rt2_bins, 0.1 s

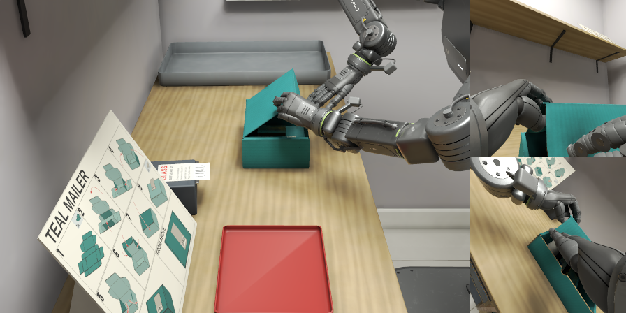R 397 41 108, 2 1 -100, 93 36 2, 23, tips 47 87 62, 22 120 82, 5 126 89, -14 121 83, -33 103 72. L 530 82 154, 41 -84 -36, -76 -10 -64, 0, tips 4 -32 102, 19 -44 103, 4 -46 104, -9 -36 47, -19 -35 43. Camera 570 1424 719, 5 -88 -46, -100 -5 -3

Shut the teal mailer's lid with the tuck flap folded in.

0 127 128 123 127 131 128 181 128 128 128 128 128 128 127 129 127 127 129 127 128 128 128 126 128 124 128 124 128 255 128 128 128 128 128 128 128 128 128 128 128 128 128 128 128
